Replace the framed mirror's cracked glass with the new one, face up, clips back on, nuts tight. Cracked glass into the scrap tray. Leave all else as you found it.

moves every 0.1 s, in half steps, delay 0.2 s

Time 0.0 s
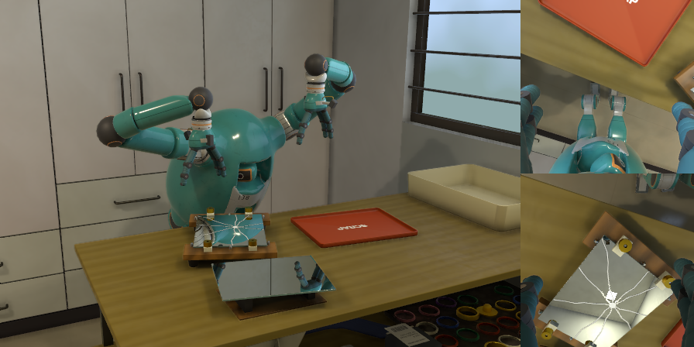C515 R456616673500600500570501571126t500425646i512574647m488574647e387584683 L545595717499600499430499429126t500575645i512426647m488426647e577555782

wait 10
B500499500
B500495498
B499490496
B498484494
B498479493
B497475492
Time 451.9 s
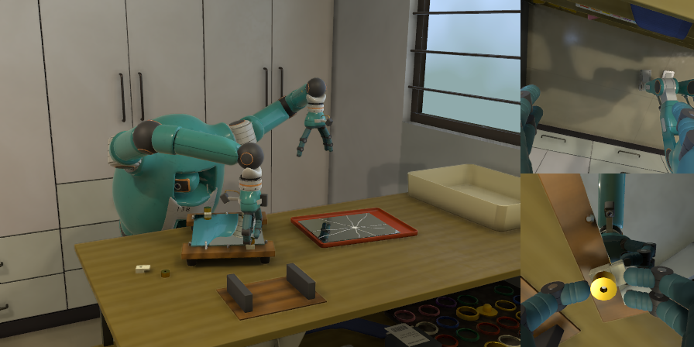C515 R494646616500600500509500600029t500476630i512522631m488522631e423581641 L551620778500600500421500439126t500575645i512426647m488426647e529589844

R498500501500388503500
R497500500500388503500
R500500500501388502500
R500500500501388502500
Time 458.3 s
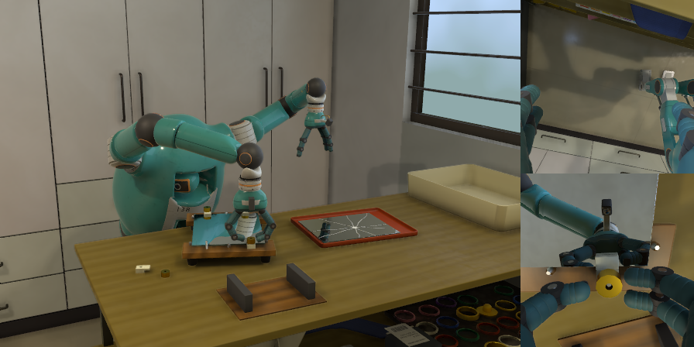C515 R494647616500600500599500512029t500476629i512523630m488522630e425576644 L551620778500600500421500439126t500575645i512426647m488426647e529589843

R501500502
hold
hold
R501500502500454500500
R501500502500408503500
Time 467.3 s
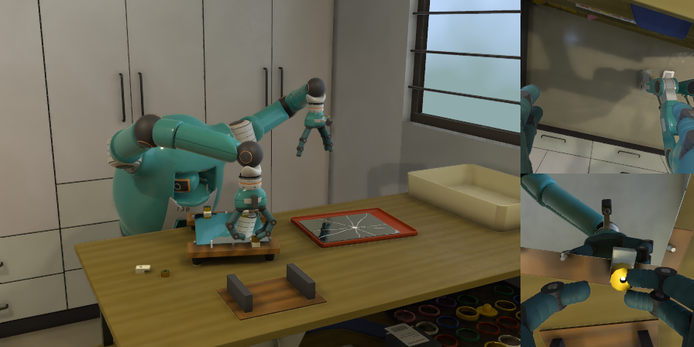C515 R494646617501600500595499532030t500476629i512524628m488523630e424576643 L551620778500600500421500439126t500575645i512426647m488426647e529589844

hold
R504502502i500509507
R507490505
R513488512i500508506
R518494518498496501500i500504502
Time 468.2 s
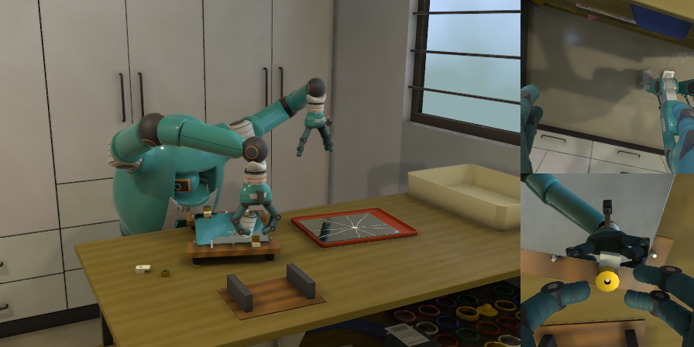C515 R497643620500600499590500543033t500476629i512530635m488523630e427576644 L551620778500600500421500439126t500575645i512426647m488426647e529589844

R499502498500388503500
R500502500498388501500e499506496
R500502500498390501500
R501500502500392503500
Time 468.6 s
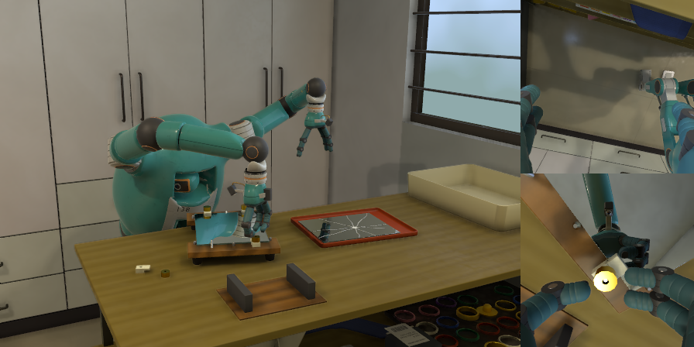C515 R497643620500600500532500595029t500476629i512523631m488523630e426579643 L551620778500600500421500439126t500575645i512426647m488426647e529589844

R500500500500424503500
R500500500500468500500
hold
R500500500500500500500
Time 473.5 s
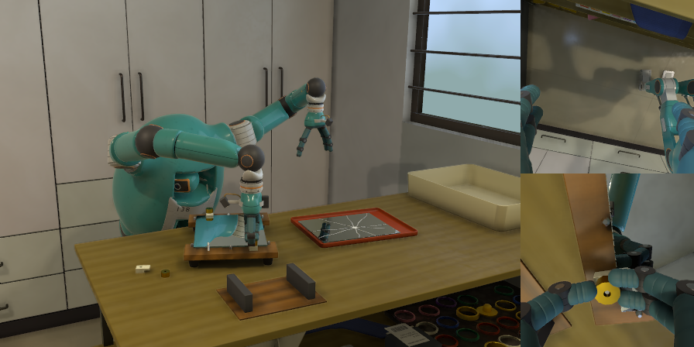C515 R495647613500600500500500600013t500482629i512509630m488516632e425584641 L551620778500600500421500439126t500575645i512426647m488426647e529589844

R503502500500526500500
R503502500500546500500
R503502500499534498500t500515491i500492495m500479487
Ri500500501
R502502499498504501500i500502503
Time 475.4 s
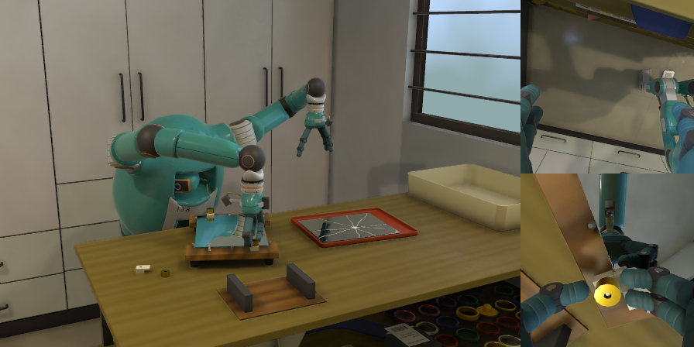C515 R495647613500600499522501597030t500475630i512522629m488524631e426583641 L551620778500600500421500439126t500575645i512426647m488426647e529589844

hold
Ri500499500
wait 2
R497476500
R489456499i500501500m500501499
R456462495502492499500e454466489
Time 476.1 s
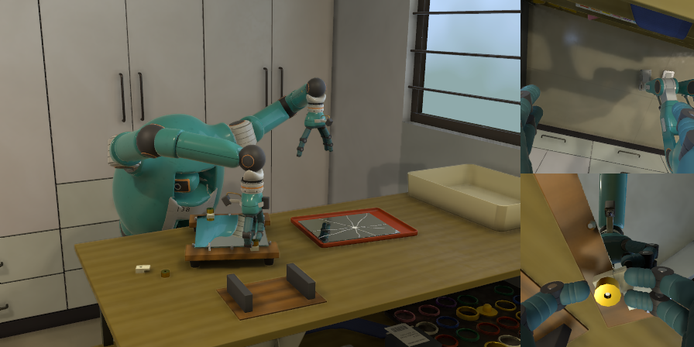C515 R495647613500600500522501597030t500476630i512523630m488523631e426583641 L551620778500600500421500439126t500575645i512426647m488426647e529589844

R420484490503484500500
R396496484501480502500
R392500485500480500500
R389500485500480500500
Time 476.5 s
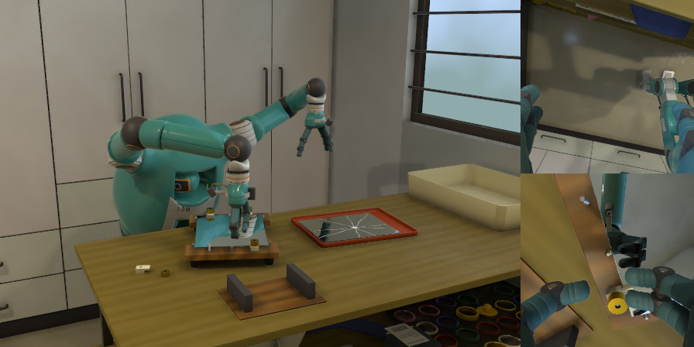C515 R483640611500600500515500599031t500476630i512523630m488524630e416577639 L551620778500600500421500439126t500575645i512426647m488426647e529589844

R390500486501480502500
R389500485501478502500
R392500485501478502500
R392500485501480502500e406502510
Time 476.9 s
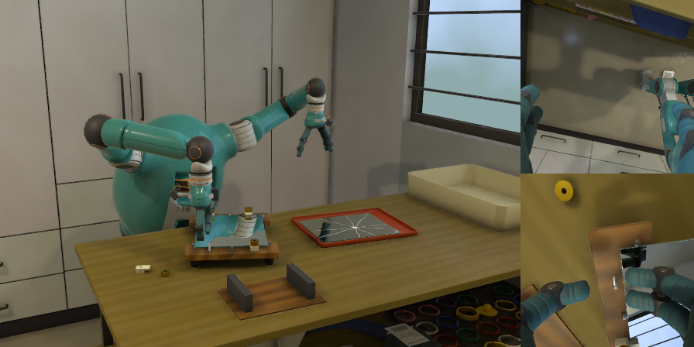C515 R459640608500600500499500600031t500476630i512524630m488524630e392575635 L551620778500600500421500439126t500575645i512426647m488426647e529589844

R392502485501480502500
R390502486501480502500
R396506487501480502500
R421526488500480500500
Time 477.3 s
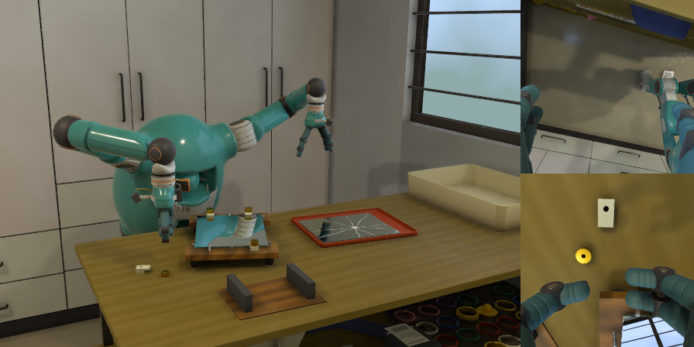C515 R436640604500600500483500599031t500476630i512524630m488524630e371576637 L551620778500600500421500439126t500575645i512426647m488426647e529589844

R448552492501480502500
R476562497500484503500
R493556498498488501500
R500534500
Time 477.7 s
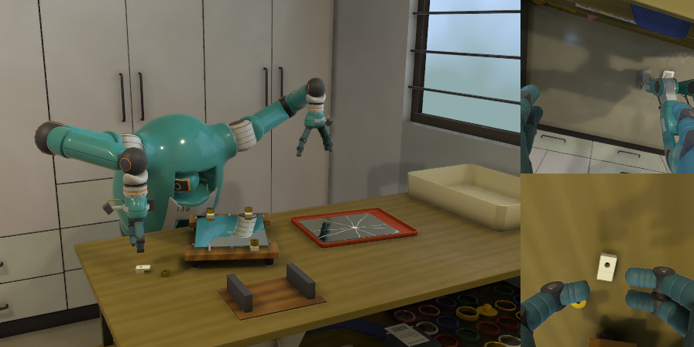C515 R421648602500600501469500595031t500476630i512524630m488524630e357581640 L551620778500600500421500439126t500575645i512426647m488426647e529589844

hold
hold
R500500500
hold
hold
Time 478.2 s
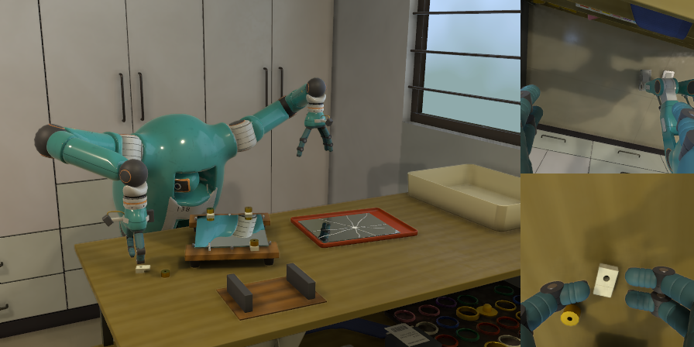C515 R421654602500600500465500594031t500476630i512524630m488524630e357583639 L551620778500600500421500439126t500575645i512426647m488426647e529589844

R502516499500498500500
R502530499500496500500
R502534499500496500500e507502496
R502528499500496500500e507502496
R502524499e507502496
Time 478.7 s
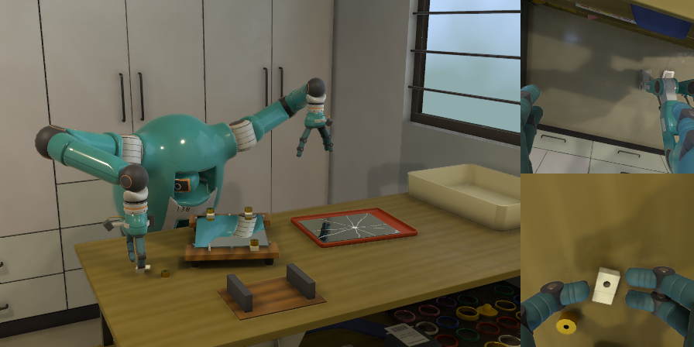C515 R421658602500600500464500593031t500476630i512524630m488524630e357584639 L551620778500600500421500439126t500575645i512426647m488426647e529589844

R499520498
R499510498
R500504500
Rt500504500i500496501m500496501
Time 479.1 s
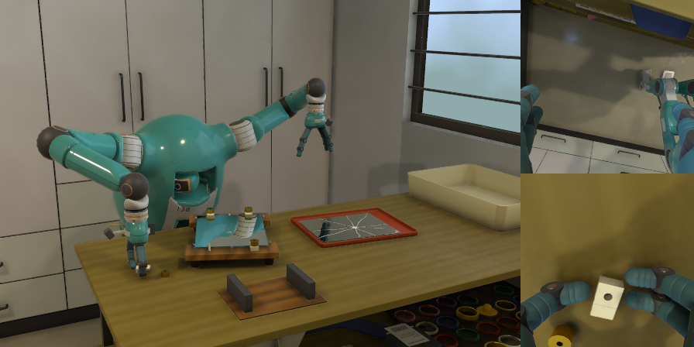C515 R421662602500600500463500593031t500476629i512524630m488524630e359584638 L551620778500600500421500439126t500575645i512426647m488426647e529589844

Rt500505500m500492501
Ri500496501m500496501
Rt500503500i500495500m500495500
Rt500502500i500495500m500496500
Rt500502500i500495500
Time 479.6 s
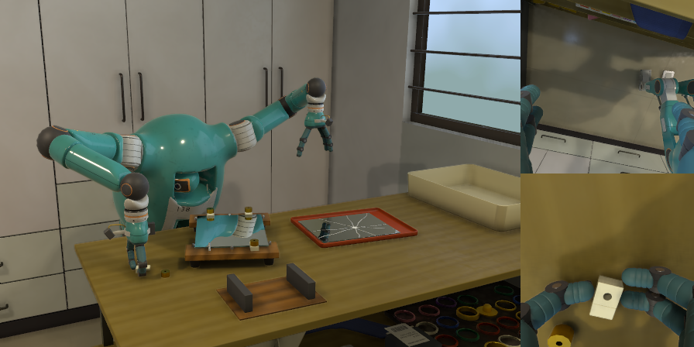C515 R421662602500600500463500593022t500480629i512520630m488518630e359584638 L551620778500600500421500439126t500575645i512426647m488426647e529589844

Rt500498500i500499500m500500501
Rt500504497i500497498m500496498
Rt500511494i500493496m500491496
Rt500514492i500490494m500489494
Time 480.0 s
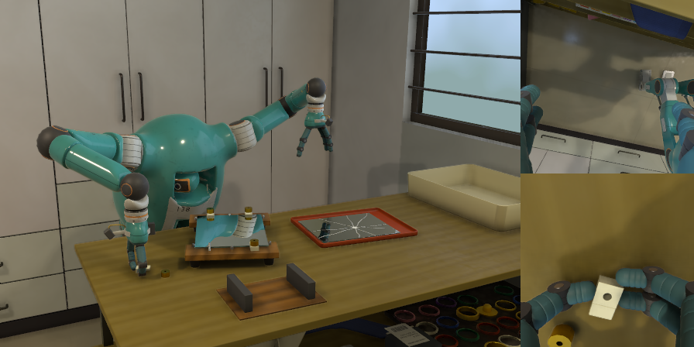C515 R421662602500600500463500593018t500481629i512515630m488516630e359584638 L551620778500600500421500439126t500575645i512426647m488426647e529589844

Rt500511493i500493496m500490495
Rt500512494i500495499m500488495
Rt500510495i500500502m500488496
Rt500508496i500502503m500489496
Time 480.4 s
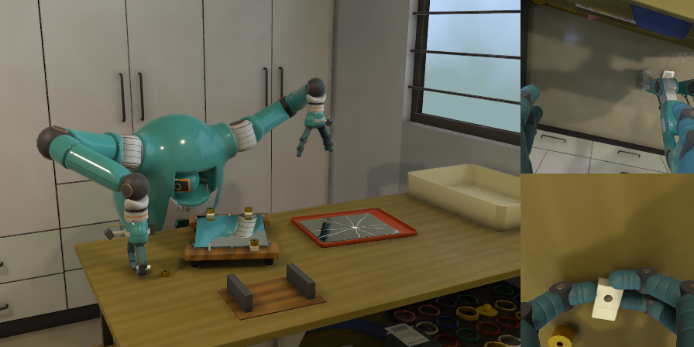C515 R421663602500600500463500593012t500483628i512508626m488517630e359584638 L551620778500600500421500439126t500575645i512426647m488426647e529589844

Rt500507497m500490497
R498500501t500504498i500504502m500492497
R498480501500498500500t500503498i500504502m500493498
R500456500500494500500t500502499i500504502m500494498
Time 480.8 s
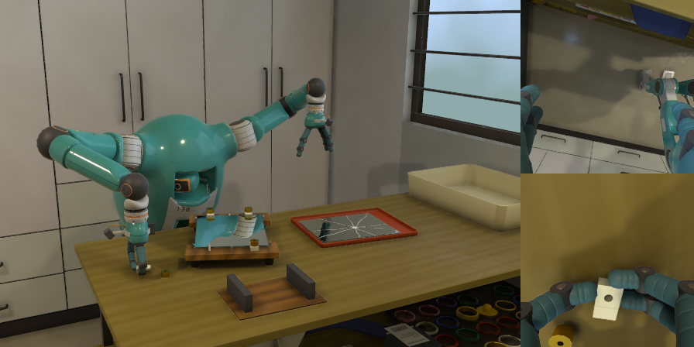C515 R421662602500600500463500593012t500484629i512509628m488517630e359584638 L551620778500600500421500439126t500575645i512426647m488426647e529589844

R501428502500484500500
R501416502500472500500t500501500
R510422502501466502500i500500499m500495498
R520440504501464502500
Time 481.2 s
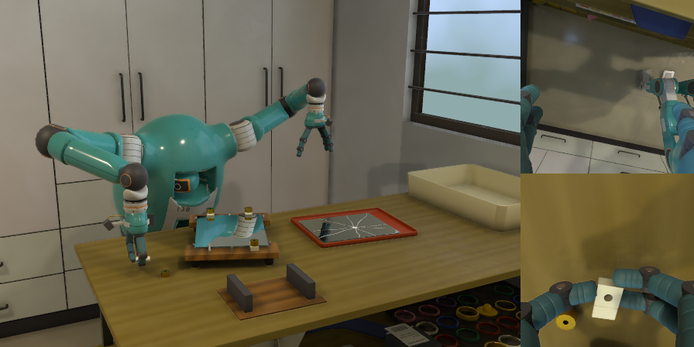C515 R421654602500600500457500590014t500483629i512513630m488517631e357582639 L551620778500600500421500439126t500575645i512426647m488426647e529589844

R531464508500464500500t500502499m500495498
R538486510500464500500t500504498i500498500m500494497
R542498512500464500500t500505498m500493497e532490491
R543502513500464500500i500498500e535488491
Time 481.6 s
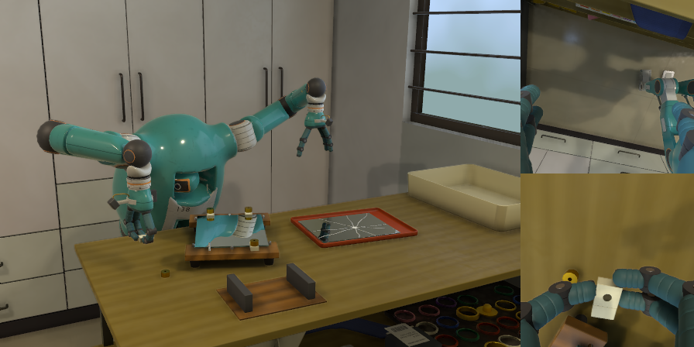C515 R425641603500600500435500576015t500482629i512513629m488516631e359580639 L551620778500600500421500439126t500575645i512426647m488426647e529589844

R544500512500464500500
R543500510500464500500t500504498
R543502510500464500500m500494497
R543502513500464500500t500503498i500501500
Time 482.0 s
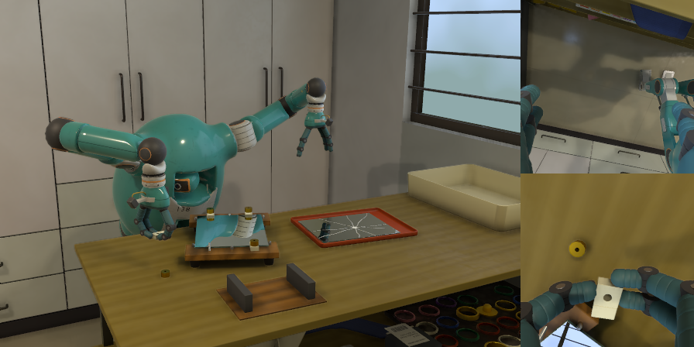C515 R434640606500600500417500556014t500483629i512511629m488516631e366578637 L551620778500600500421500439126t500575645i512426647m488426647e529589844

R543500513500464500500t500503499
R544500512500464500500
R544502512500464500500t500502499
R543502513500464500500
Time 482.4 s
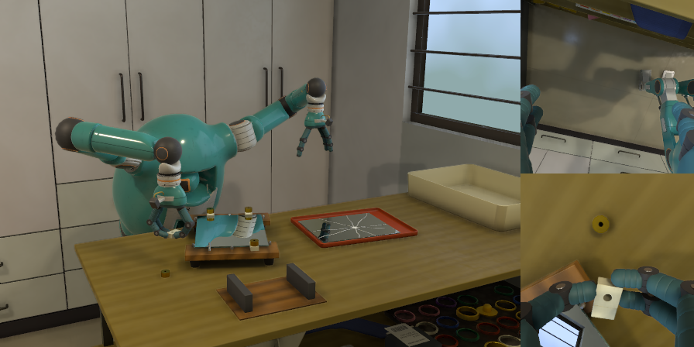C515 R443640608500600500405500531014t500483629i512512629m488516631e373577636 L551620778500600500421500439126t500575645i512426647m488426647e529589844

R542500512500464500500
R542500512500464500500e538494499
R544500512499464498500
R542500512499464498500t500503498i500499500
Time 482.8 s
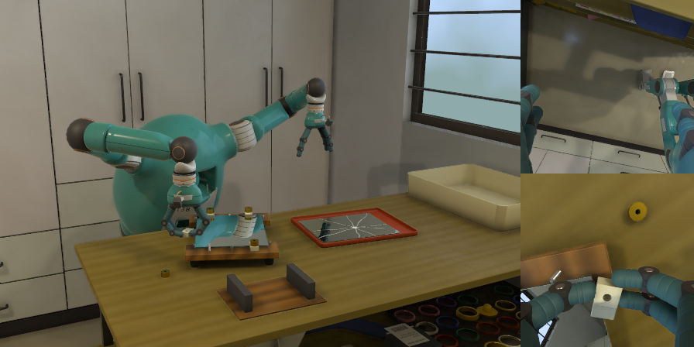C515 R452641611500600500400500505014t500482629i512512629m488516631e381578634 L551620778500600500421500439126t500575645i512426647m488426647e529589844

R536504511500464500500
R531506508500466500500
R525514505500478500500t500503499m500494497
R518520506
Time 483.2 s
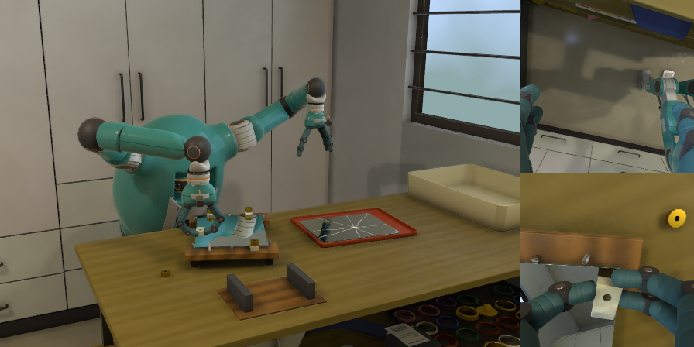C515 R461641613500600500403500478014t500482629i512512629m488516631e389578634 L551620778500600500421500439126t500575645i512426647m488426647e529589844

R510514502
hold
hold
hold
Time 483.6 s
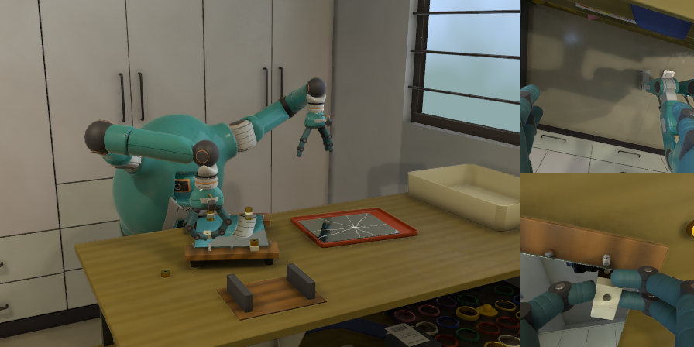C515 R465644615500600500405500468014t500482629i512511629m488516631e393579633 L551620778500600500421500439126t500575645i512426647m488426647e529589844

R502502490
R506502479
R506502476
R505502478498498501500i500501500
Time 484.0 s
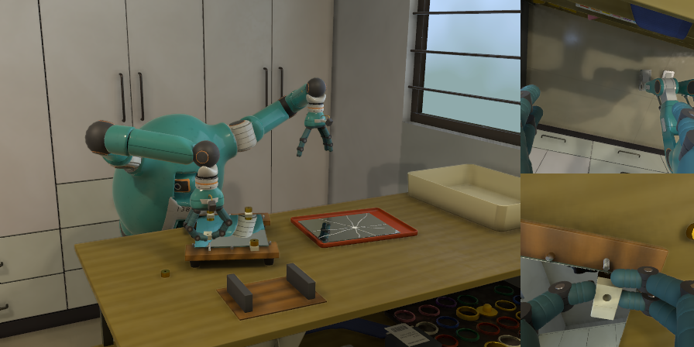C515 R465644613500600500405500468014t500482629i512511629m488516631e393579633 L551620778500600500421500439126t500575645i512426647m488426647e529589844

R505504485
R502506493
R500506497
R500506500i500499500
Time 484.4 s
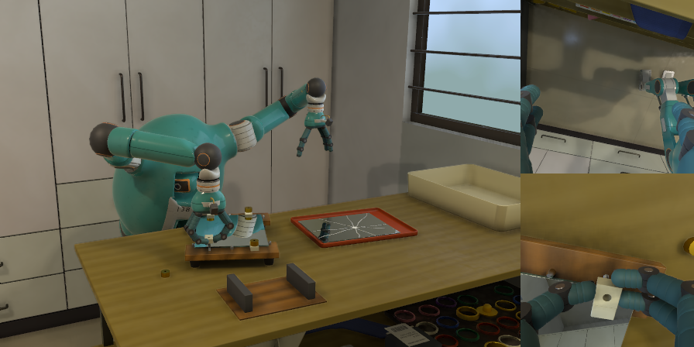C515 R467645609499600500405499468014t500482629i512512629m488516631e396581633 L551620778500600500421500439126t500575645i512426647m488426647e529589844

R500508500
R500508500
hold
hold
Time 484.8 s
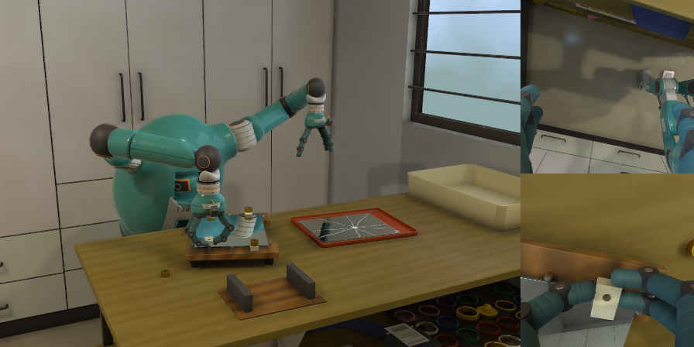C515 R467647609500600500405500468014t500482629i512511629m488516631e396581633 L551620778500600500421500439126t500575645i512426647m488426647e529589844

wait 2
R500510500
R500520500
R500522500t500503499
R500514500t500502499m500496498
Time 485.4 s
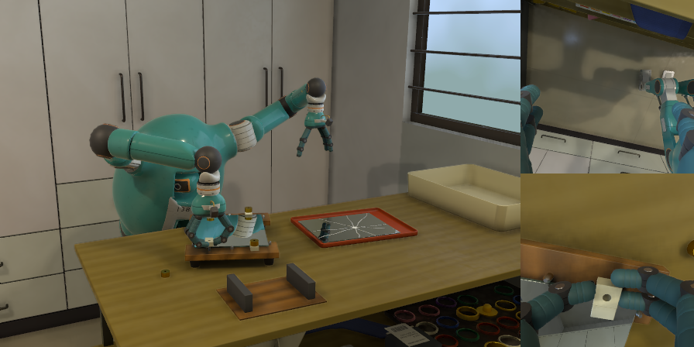C515 R467647609500600500405500468014t500482629i512511629m488516631e396582633 L551620778500600500421500439126t500575645i512426647m488426647e529589844

R500506500t500501500m500498499
Rt500499500i500501500m500501500
Rt500498500i500502500m500502500
Rt500496500i500504500m500504500
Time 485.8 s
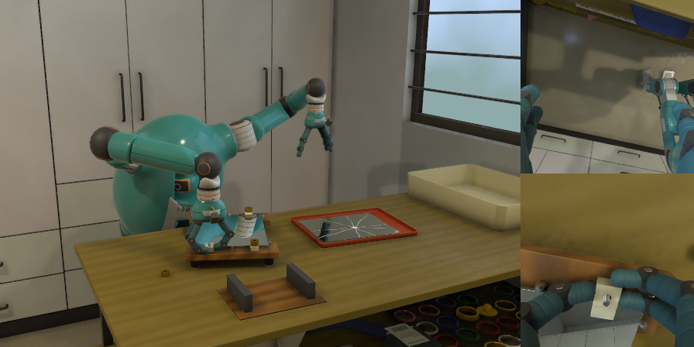C515 R467651609500600500405500468014t500482629i512511629m488516631e396583632 L551620778500600500421500439126t500575645i512426647m488426647e529589844

Rt500495500i500505500m500504500
Rt500495500i500509501m500505500
Rt500497500i500508501
Rt500499500
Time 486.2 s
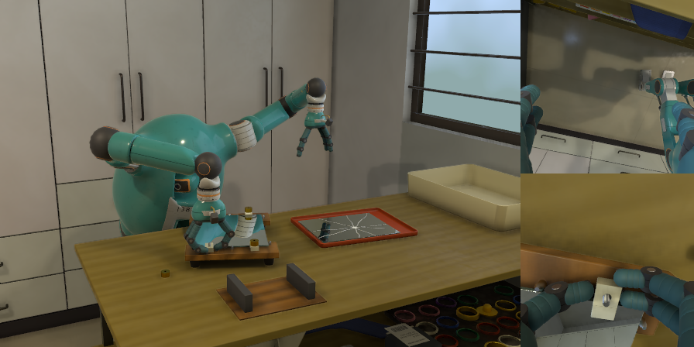C515 R467651609500600500405500468021t500478630i512515629m488519631e396583632 L551620778500600500421500439126t500575645i512426647m488426647e529589844

hold
hold
hold
hold
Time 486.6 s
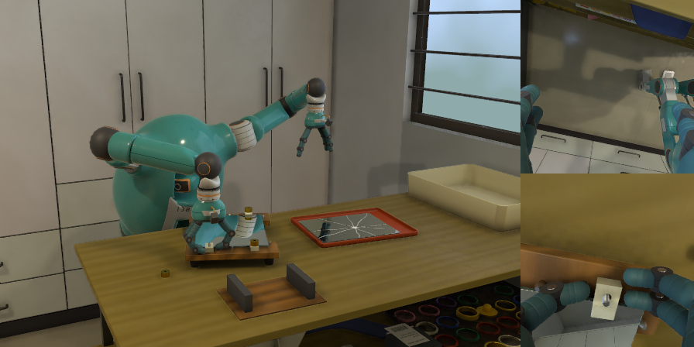C515 R467651609500600500405500468030t500476630i512522630m488523631e396583632 L551620778500600500421500439126t500575645i512426647m488426647e529589844

hold
R500480500502498499500
R500462500502494499500
R498454501500482500500e498478507
R496460498500470500500t500498500i500503500m500502500
R489472494500466500500
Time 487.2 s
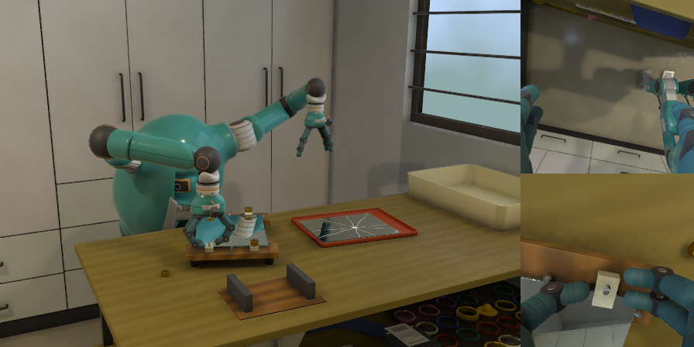C515 R467646609500600500407500464030t500476630i512522630m488523631e396582633 L551620778500600500421500439126t500575645i512426647m488426647e529589844

R478484490500466500500
R470492486498464501500
R466498485500464503500
R464500483501466502500
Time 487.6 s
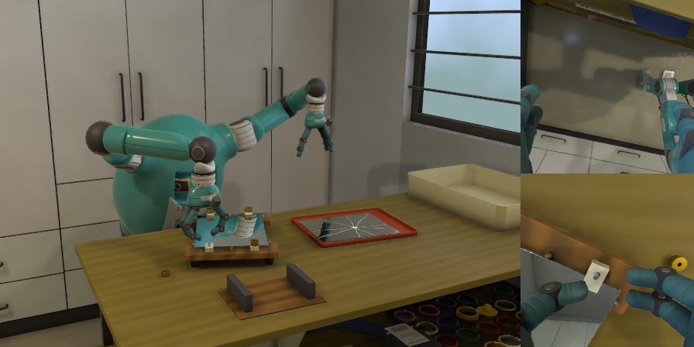C515 R463640607500600500419500442034t500474630i512525630m488524631e393579633 L551620778500600500421500439126t500575645i512426647m488426647e529589844

R463500482500466500500
R463500482500464500500
R462500483500464500500
R462500483500466500500
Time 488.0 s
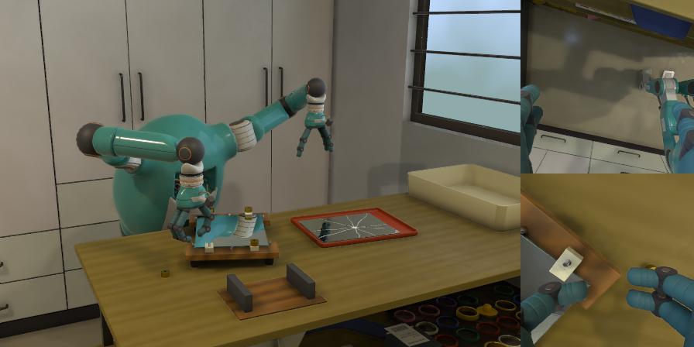C515 R456640604500600500436500423034t500474630i512525630m488525631e387581633 L551620778500600500421500439126t500575645i512426647m488426647e529589844

R463500482500466500500
R463500482501464502500
R464502483501464502500
R466504485498466501500e477498504
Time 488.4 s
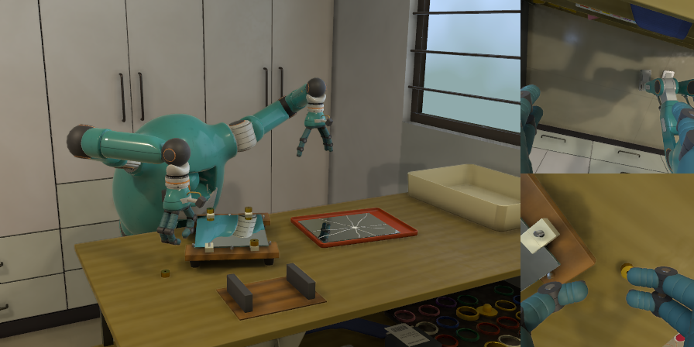C515 R448640600501600500459500409034t500474630i512525630m488525631e381582633 L551620778500600500421500439126t500575645i512426647m488426647e529589844

R470512486498466501500
R478530490500466500500
R483552493500466500500
R492558497500470500500
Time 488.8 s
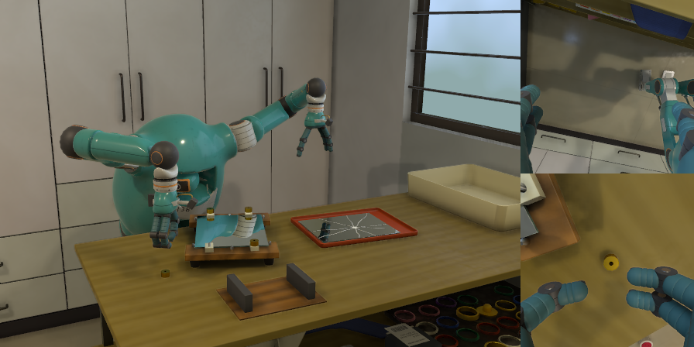C515 R441642597500600500484500401034t500474630i512525630m488525631e376582633 L551620778500600500421500439126t500575645i512426647m488426647e529589844

R499552498500478500500
R500532500500488500500
R500512500
hold
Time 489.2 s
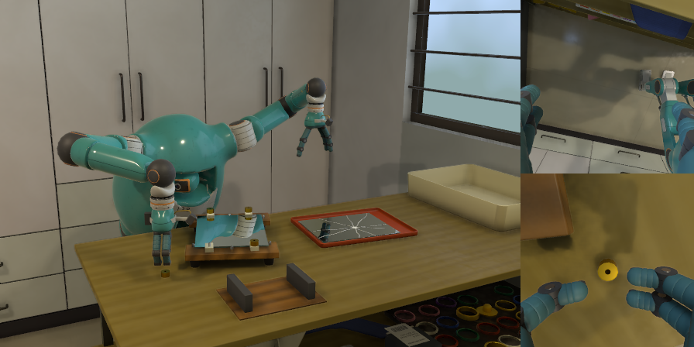C515 R439653596500600500503500400034t500474630i512525630m488525631e374587632 L551620778500600500421500439126t500575645i512426647m488426647e529589844

R500498500500500500500
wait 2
R500500500
hold
R500508500
R502522499
R502530499
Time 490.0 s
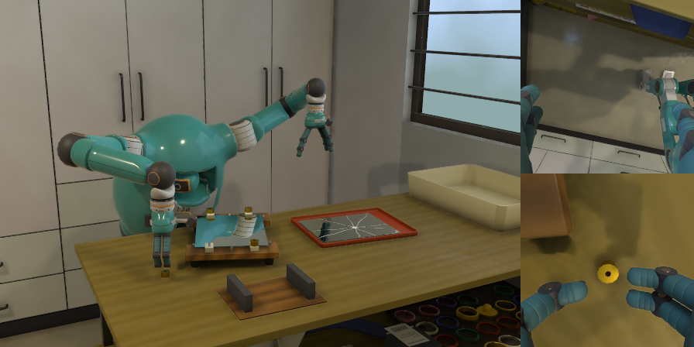C515 R439654596500600500504500400034t500474630i512525630m488525631e374587632 L551620778500600500421500439126t500575645i512426647m488426647e529589844

R500530500
R500524500
R500520500
R500516500
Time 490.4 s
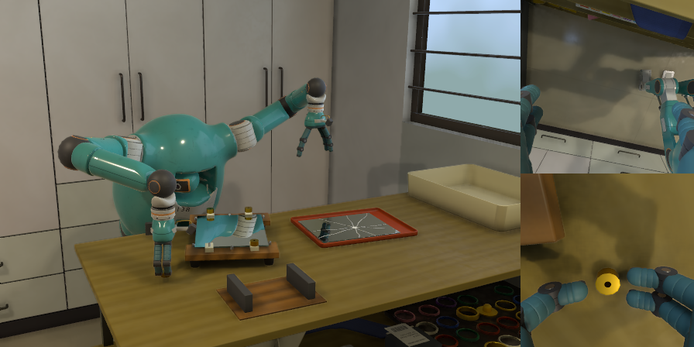C515 R439659596500600500504500400034t500474630i512525630m488525631e375589632 L551620778500600500421500439126t500575645i512426647m488426647e529589844

hold
hold
Rt500506500i500496500m500495500
Ri500488500m500489500
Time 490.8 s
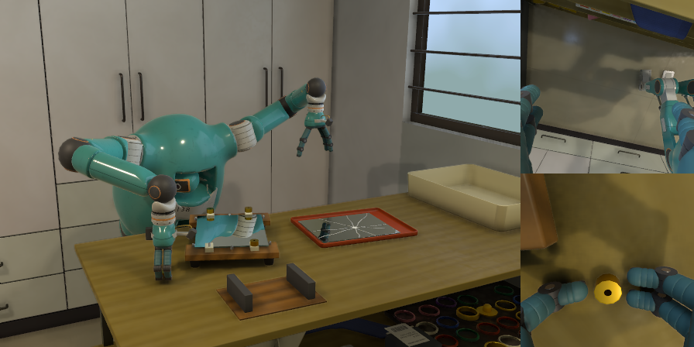C515 R439662596500600500504500400034t500474630i512525630m488525631e375591631 L551620778500600500421500439126t500575645i512426647m488426647e529589844

hold
Rt500503500i500495500m500495500
Ri500497500m500497500
Rt500497500m500499499
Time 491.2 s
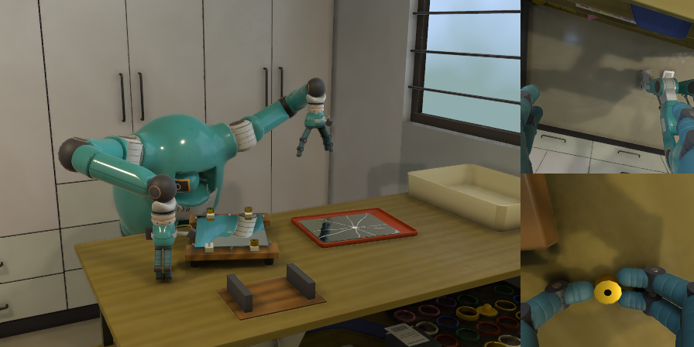C515 R440662596500600500504500400019t500480630i512516631m488516631e375591631 L551620778500600500421500439126t500575645i512426647m488426647e529589844

Rt500502497i500495498m500494497
Rt500505496i500494497m500493496
hold
hold
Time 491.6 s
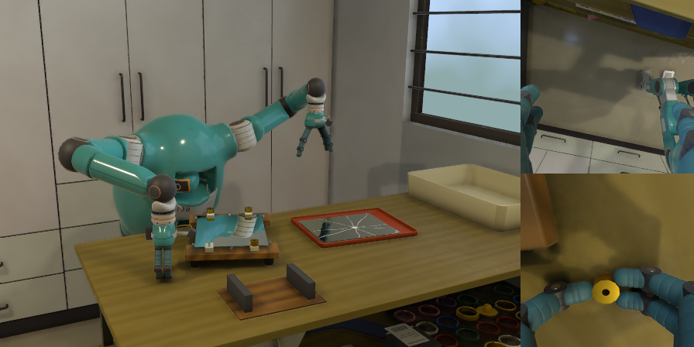C515 R440662596500600500504500400017t500479629i512513630m488514630e375590631 L551620778500600500421500439126t500575645i512426647m488426647e529589844

R500480500t500506498i500495498m500494497
R500456500500498500500t500505498i500496498e501478504
R500432500500492500500t500508498i500493498m500492497
R501420502500484500500t500507498
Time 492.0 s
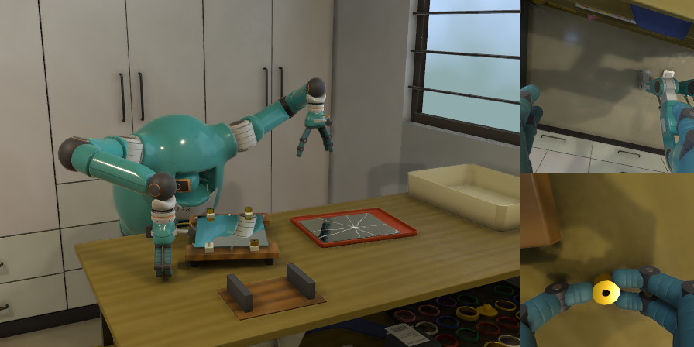C515 R440659596500600500504500400016t500480628i512512630m488513630e375590631 L551620778500600500421500439126t500575645i512426647m488426647e529589844

R508422503500478500500
R518438508501476502500t500506498i500494497
R529462512501472502500t500505498i500495497m500493497
R537484516498468501500
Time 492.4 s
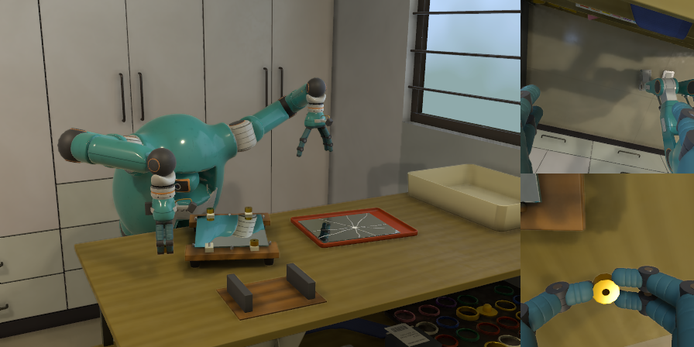C515 R440644596501600500517500401015t500480629i512512631m488513631e374585633 L551620778500600500421500439126t500575645i512426647m488426647e529589844

R541498517498466501500t500504499i500496498m500495498
R543500519500466500500t500503499m500495497
R543500519500466500500i500497498
R541500520500466500500t500503499
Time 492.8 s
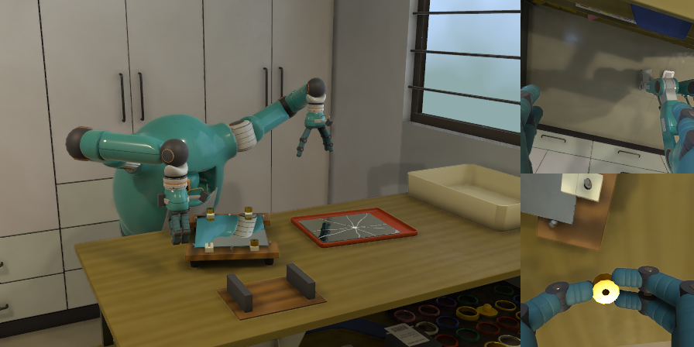C515 R448640600500600500540500408015t500480629i512512631m488513631e380583632 L551620778500600500421500439126t500575645i512426647m488426647e529589844

R541500520500466500500e531496499
R540502519500466500500t500503499m500496498e531498499
R536504514500466500500e528502499
R529508512500468500500e526502499
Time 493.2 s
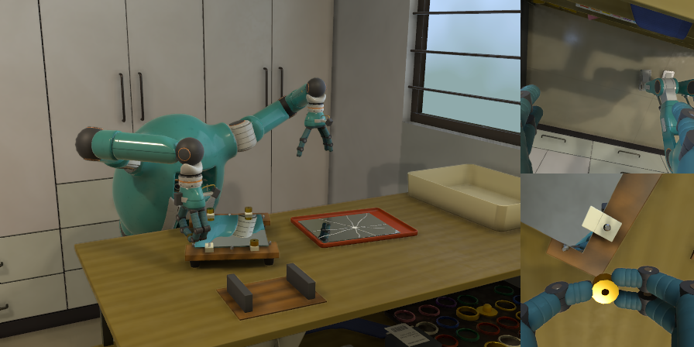C515 R457640604500600500562500421016t500480629i512512631m488513631e387583632 L551620778500600500421500439126t500575645i512426647m488426647e529589844

R522514510500480500500
R517518507
R508514503
hold
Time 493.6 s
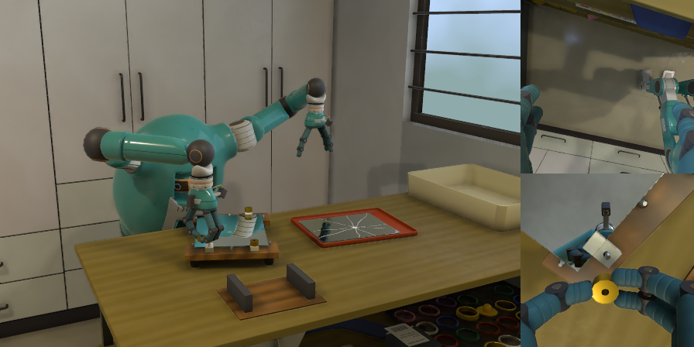C515 R463642606500600500575500434016t500480629i512512631m488513631e392584632 L551620778500600500421500439126t500575645i512426647m488426647e529589843

R500500500
hold
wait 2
R509500508
R517502517
